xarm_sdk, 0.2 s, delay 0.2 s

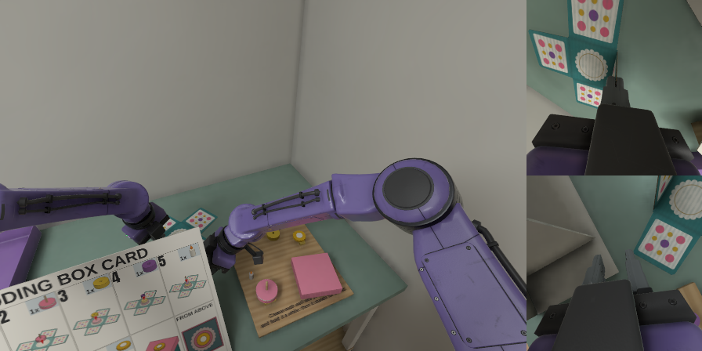R 514 93 57, 3 61 -79, 100 -5 0, 34. L 607 211 81, 22 -7 -97, -72 66 -21, 0. Base. Camera 136 -13 640, 79 -12 -60, -15 -99 0
right.set_servo_cartesian([514.4, 93.0, 56.9, -180.0, -38.0, 86.9])
right.set_gripper_position(311)
left.set_servo_cartesian([606.7, 211.3, 81.4, -167.6, 5.6, -131.1])
left.set_gripper_position(5)
base.move(0.0, 0.0, 0.0)

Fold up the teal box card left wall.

right.set_servo_cartesian([514.6, 93.1, 56.9, -180.0, -38.0, 86.9])
left.set_servo_cartesian([601.0, 181.8, 81.3, -167.9, 5.6, -104.8])
left.set_gripper_position(0)
